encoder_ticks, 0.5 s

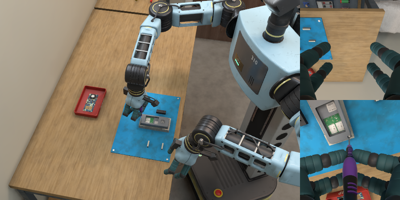R joints 88 22 -92 82 -92 87 -162, 518 -60 80, 2 0 -100, 73 68 2, 3, tips 18 -10 107, 19 9 107, -19 5 109, -19 -5 109. L joints 124 67 -116 119 96 -69 -69, 479 233 178, 31 -17 -94, 49 87 0, 58, tips 19 37 131, 19 -36 131, -19 -37 131, -19 36 131. Torso joints 657. Base. Camera 707 680 1135, -19 -59 -79, -95 31 0
3054,2294,1007,2981,996,3037,202,3,18,-10,107,19,9,107,-19,5,109,-19,-5,109,3458,2809,726,3397,3145,1258,1258,58,19,37,131,19,-36,131,-19,-37,131,-19,36,131,657,0,0,2048

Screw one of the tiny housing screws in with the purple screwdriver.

3046,2291,1002,2976,990,3029,200,0,17,0,99,26,-6,94,-19,-13,92,-19,13,92,3457,2808,726,3394,3146,1258,1257,58,19,37,132,19,-37,131,-19,-37,131,-19,37,131,657,0,0,2048
